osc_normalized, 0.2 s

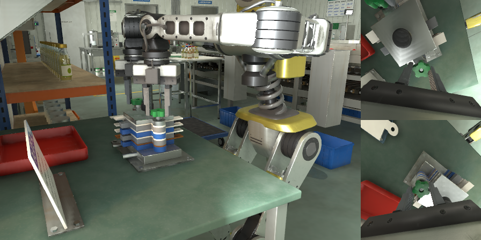R 442 -71 138, 0 0 -100, -73 69 0, 40. L 448 85 138, 0 0 -100, -73 69 0, 40. Base. Camera 779 773 328, -48 -83 -27, -86 50 -1

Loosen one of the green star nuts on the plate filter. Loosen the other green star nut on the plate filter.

[0.002, -0.002, 0.000, 0.000, -0.003, -0.030, 0.00, 0.000, 0.000, 0.000, 0.000, 0.001, -0.040, 0.01, 0.000, 0.000, 0.000]
